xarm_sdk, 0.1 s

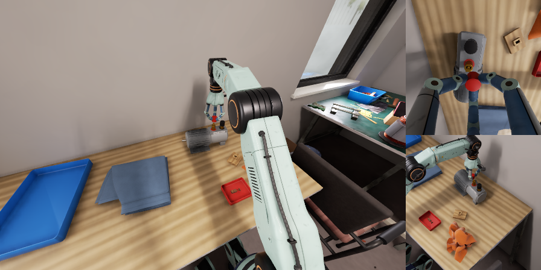R 545 -239 206, -1 0 -100, -75 67 1, 21, tips 0 -20 146, 16 9 146, -15 9 146. Base. Head -34 40. Camera 54 163 608, 64 -42 -64, -55 -83 0
arm.set_servo_cartesian([545.0, -238.9, 205.6, 179.7, -0.2, -131.8])
arm.set_gripper_position(128)
arm.move_thumb(0.0, -19.7, 145.7)
arm.move_index(16.3, 8.9, 146.0)
arm.move_middle(-15.5, 9.0, 145.5)
base.move(0.0, 0.0, 0.0)
head.move(-33.6, 40.0)

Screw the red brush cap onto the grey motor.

arm.set_servo_cartesian([555.0, -245.5, 195.6, 179.7, -0.2, -129.3])
arm.set_gripper_position(40)
arm.move_thumb(0.0, -6.6, 139.6)
arm.move_index(-1.8, -0.9, 136.0)
arm.move_middle(1.2, -0.1, 135.8)
